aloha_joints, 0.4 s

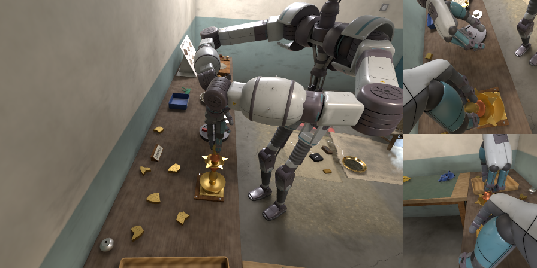R joints 83 45 -91 109 98 -36 18, 546 48 223, -43 40 -81, 69 73 -1, 29, tips 21 24 153, 22 92 155, 9 54 93. L joints 95 42 -90 89 98 -77 -58, 697 189 258, 9 36 -93, 21 90 37, 21, tips 22 -34 153, 34 -75 155, 9 -77 155. Torso joints 550. Base. Camera 1062 763 839, -36 -70 -61, -90 43 4
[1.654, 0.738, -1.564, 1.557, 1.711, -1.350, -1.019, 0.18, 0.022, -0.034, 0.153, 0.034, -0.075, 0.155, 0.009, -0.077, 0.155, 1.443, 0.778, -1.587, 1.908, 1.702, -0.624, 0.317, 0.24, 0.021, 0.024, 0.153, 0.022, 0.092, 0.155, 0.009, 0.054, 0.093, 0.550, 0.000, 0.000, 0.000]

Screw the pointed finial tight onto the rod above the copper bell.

[1.672, 0.697, -1.584, 1.545, 1.753, -1.566, -1.871, 0.05, 0.022, -0.049, 0.150, 0.033, -0.068, 0.153, 0.009, -0.070, 0.152, 1.444, 0.779, -1.587, 1.910, 1.701, -0.624, 0.318, 0.24, 0.022, 0.023, 0.153, 0.022, 0.092, 0.155, 0.009, 0.054, 0.093, 0.550, 0.000, 0.000, 0.000]
